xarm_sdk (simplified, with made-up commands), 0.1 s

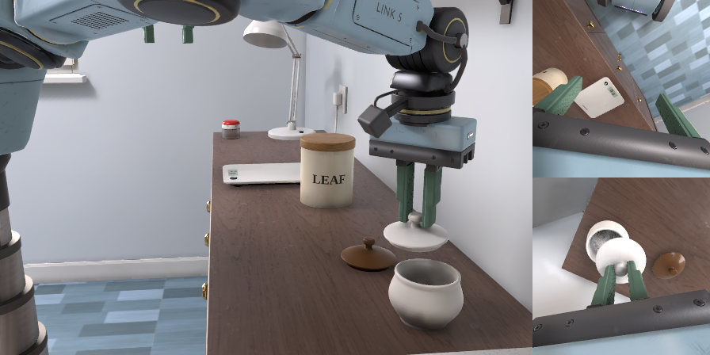R 275 -633 933, 8 0 -100, -1 100 0, 19. L 401 -27 1143, 0 0 -100, 0 100 0, 110. Camera -302 -869 1147, 74 61 -27, 64 -77 0
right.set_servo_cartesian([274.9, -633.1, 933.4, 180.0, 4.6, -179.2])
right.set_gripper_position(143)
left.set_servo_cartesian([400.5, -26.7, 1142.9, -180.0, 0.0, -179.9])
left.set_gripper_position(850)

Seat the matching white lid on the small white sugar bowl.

right.set_servo_cartesian([266.2, -654.2, 918.4, 180.4, 5.6, -179.1])
right.set_gripper_position(0)
left.set_servo_cartesian([400.8, -26.7, 1142.8, -180.0, 0.0, -179.9])
